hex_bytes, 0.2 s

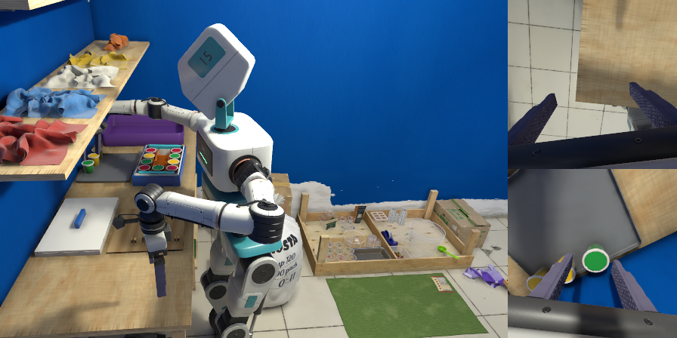R -753 851 1675, -17 98 10, -54 -1 -84, 69. L -237 794 822, 0 100 0, -37 0 93, 128. Base. Camera 956, 2 47 88, 100 -5 0

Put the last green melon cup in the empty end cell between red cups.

78485B8DB80E80B81B767800800800800800800000800800800
